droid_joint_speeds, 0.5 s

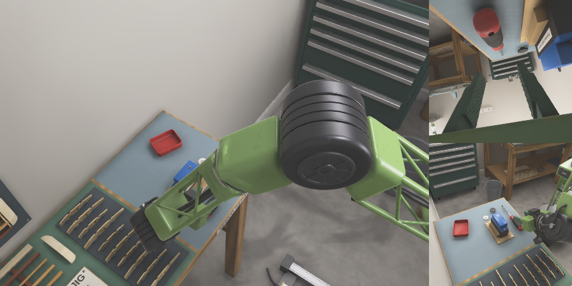R joints -15 49 97 -47 75 -30, 827 35 943, -20 -79 -58, 97 -24 0, 50. Torso joints 641. Base. Camera 599 541 1886, 24 -57 -79, -93 -37 -1

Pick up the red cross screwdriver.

[0.00, 0.03, 0.00, -0.01, -0.02, 0.02, 0.52, 0.000, 0.000, 0.000, 0.000]
